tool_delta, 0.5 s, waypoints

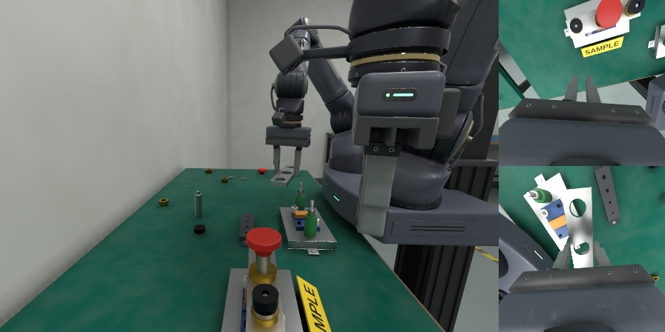R 103 165 627, -1 100 0, -94 -1 35, 41. L 115 97 208, 0 100 0, 37 0 93, 15. Base. Camera 314, 0 23 97, 100 -1 0

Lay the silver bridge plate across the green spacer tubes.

R529443502501500463490 L500500500500500500500 B500500500
